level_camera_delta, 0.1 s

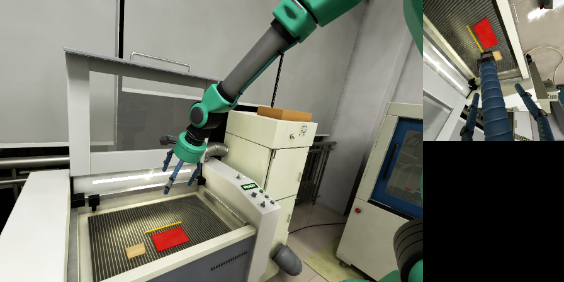R -100 334 670, -31 92 25, 70 40 -59, 114. Camera 710, 3 23 97, 99 -13 0

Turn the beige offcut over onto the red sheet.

R464546499501487496500
